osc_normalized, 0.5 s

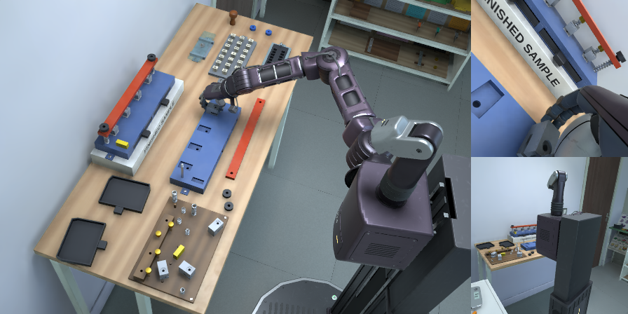R 499 -483 50, -3 -17 -99, 98 -19 0, 34, tips 13 16 104, 20 62 105, 5 62 105, -9 35 47, -19 35 43. Base. Camera 381 614 1284, 1 -59 -80, -99 -13 8

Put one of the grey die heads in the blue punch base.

[0.000, 0.001, -0.041, 0.000, 0.000, 0.000, 0.51, -0.011, -0.125, 0.041, 0.005, 0.060, 0.017, 0.006, 0.060, 0.026, 0.000, 0.000, 0.000, 0.000, 0.000, 0.000, 0.000, 0.000, 0.000]
